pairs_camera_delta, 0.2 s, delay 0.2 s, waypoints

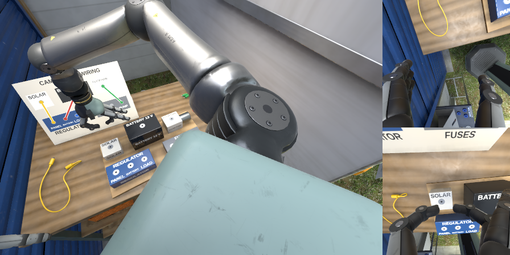R -374 -8 661, 1 60 80, 88 -39 28, 23, tips 0 -21 129, 23 103 129, 0 19 130, -23 103 129. L -438 271 368, -16 52 84, 98 0 18, 126, tips 0 76 145, 23 -74 147, 0 -74 147, -23 -74 147. Base. Head -63 54. Camera 679, 1 -59 -81

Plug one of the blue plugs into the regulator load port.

R: position x=+9 y=-3 z=-2 rotation rx=-0.1 ry=-0.3 rz=+0.3 grip=+1 thumb thumb_x=+0 thumb_y=+0 thumb_z=+0 index index_x=+0 index_y=+0 index_z=+0 middle middle_x=+0 middle_y=+1 middle_z=+0 ring ring_x=+0 ring_y=+0 ring_z=+0 | L: position x=+9 y=-3 z=-3 rotation rx=+0.0 ry=-0.2 rz=-0.3 | base forward=-60 left=+0 turn_left=-8.2 | head pan=+0.6 tilt=-0.2
